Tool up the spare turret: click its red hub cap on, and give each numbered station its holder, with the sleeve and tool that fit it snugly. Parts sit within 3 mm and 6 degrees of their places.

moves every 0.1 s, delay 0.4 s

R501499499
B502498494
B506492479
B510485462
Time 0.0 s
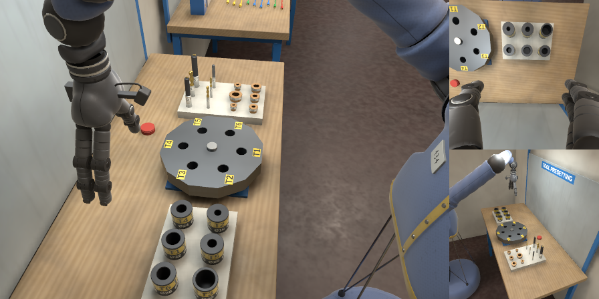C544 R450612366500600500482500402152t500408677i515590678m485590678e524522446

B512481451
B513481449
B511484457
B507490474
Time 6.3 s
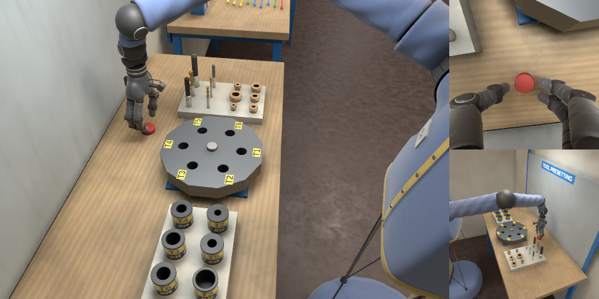C544 R436683481500600500465500406055t500461676i515538678m485538678e536558507

R500508500
R500510499
R500511499
R501510499t500503500i500497500m500497500
R501507499t500504500i500496500m500496500
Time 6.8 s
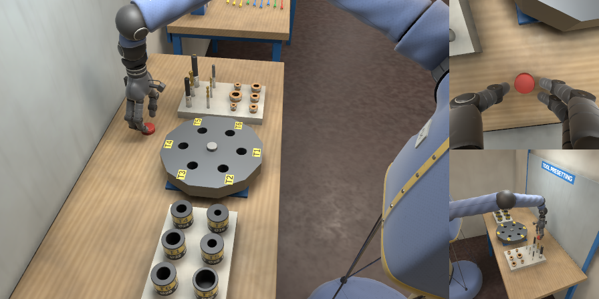C544 R435684481500600500465500406055t500461676i515538678m485538678e536560507

R501503499t500504500
R500500499t500504500i500496500m500496500
Rt500504500i500496500m500496500
Rt500504501i500496501m500496501
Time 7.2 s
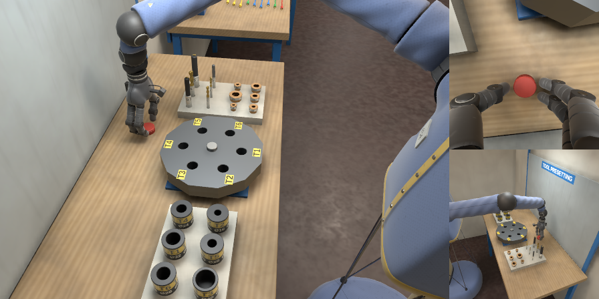C544 R435689481500600500465500406052t500462676i515537678m485537678e535563507

Rt500504501i500496501m500496501
Rt500499500i500501500m500496500
Rt500506498i500496499m500496499
Rt500517494i500488496m500489496
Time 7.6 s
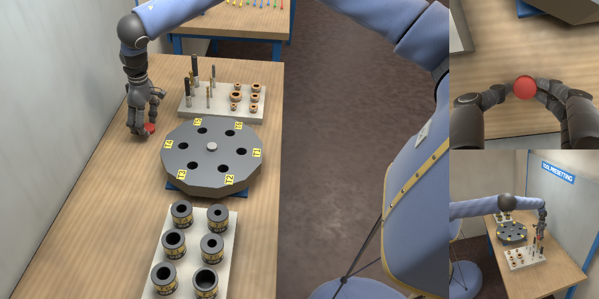C544 R435690481500600500465500406043t500467676i515532678m485532678e535563507

Rt500527490i500480494m500482494
Rt500528489i500479493m500479493
Ri500478493
R501497498m500478493
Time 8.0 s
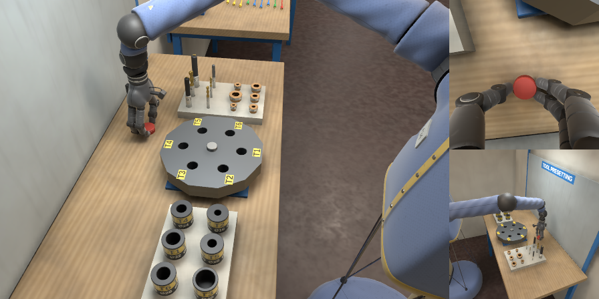C544 R435690481500600500465500406039t500469676i515531678m485530678e535563507

R502488498e499494496
R504478497
R511467491
R520464485
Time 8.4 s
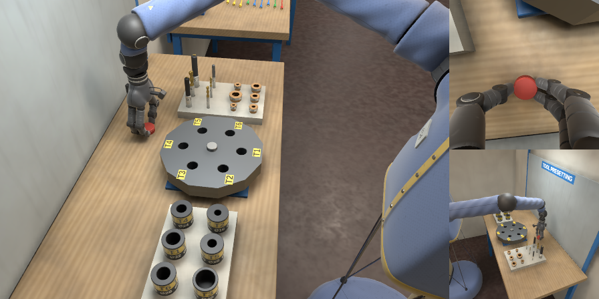C544 R435690481500600500465500406037t500470676i515530678m485530678e535563507

R529463479
R537468474e518478509
R541473470e518480509
R543477468e517485510
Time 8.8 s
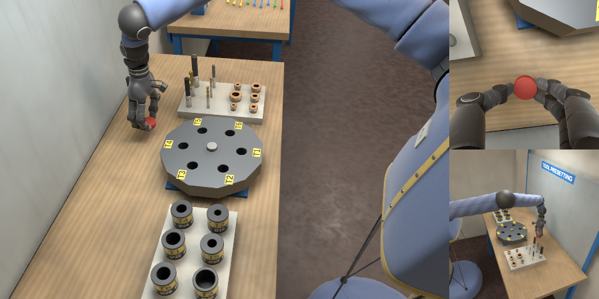C544 R441677477499600500465500406037t500470676i515530678m485530678e539555509

R544481468e516488510
R545483468e515489509
R545484467e514490507
R546487466e512492506
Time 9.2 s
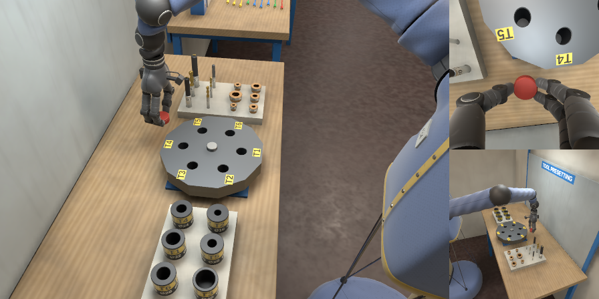C544 R456667467499600500465500406037t500470676i515530678m485530678e548545514

R544489467e510494505
R541492469e507496504
R536498473e504499503
R529504479e501503503
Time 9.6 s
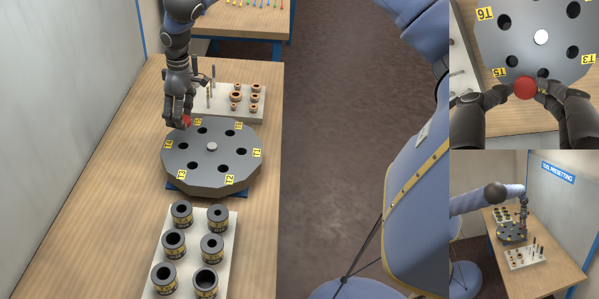C544 R474661453499600501465500406037t500470676i515530678m485530678e555540517

R518509486e497507502
R508512493e496509502
R503509497
R502504498
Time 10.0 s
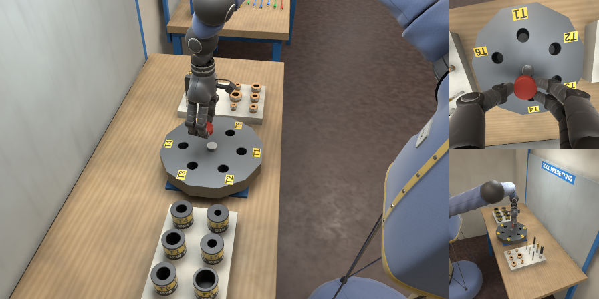C544 R489660443499600501465500406037t500470676i515530678m485530678e558538518

hold
hold
hold
hold
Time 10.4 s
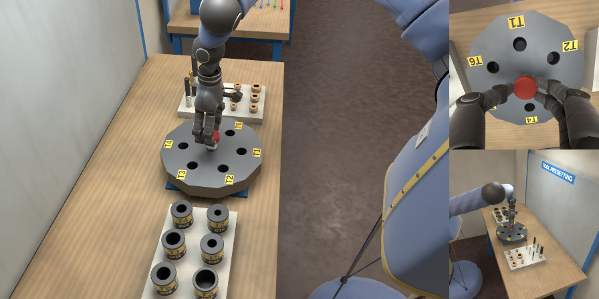C544 R491664441500600500465500406037t500470676i515530678m485530678e557540518

R500499499
hold
R500499499
hold
hold
